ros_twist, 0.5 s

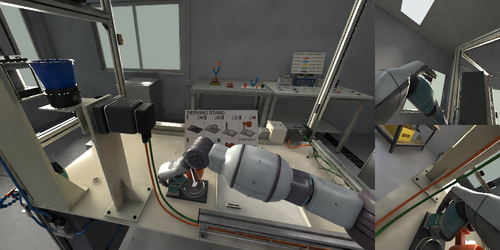R 692 161 65, 27 0 -96, 1 100 1, 23, tips 21 27 153, 22 87 155, 9 55 81. L 294 620 769, 93 27 -25, 0 -68 -73, 119, tips 21 14 152, 30 -130 154, 6 -130 154. Base. Head 10 27. Camera 230 16 600, 88 15 -45, 17 -98 0

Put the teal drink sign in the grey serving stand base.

right_twist: {linear: {x: -0.004, y: 0.001, z: -0.003}, angular: {x: -0.01, y: 0.05, z: 0.00}}
right_gripper: {position: 0.008}
right_thumb: {thumb_x: 0.000, thumb_y: 0.000, thumb_z: 0.000}
right_index: {index_x: 0.000, index_y: 0.000, index_z: 0.000}
right_middle: {middle_x: 0.000, middle_y: 0.000, middle_z: 0.000}
left_twist: {linear: {x: 0.000, y: 0.000, z: 0.000}, angular: {x: 0.00, y: 0.00, z: 0.00}}
left_gripper: {position: 0.119}
left_thumb: {thumb_x: 0.000, thumb_y: 0.000, thumb_z: 0.000}
left_index: {index_x: 0.000, index_y: 0.000, index_z: 0.000}
left_middle: {middle_x: 0.000, middle_y: 0.000, middle_z: 0.000}
cmd_vel: {linear: {x: 0.000, y: 0.000}, angular: {z: 0.000}}
head: {pan: 0.00, tilt: 0.00}
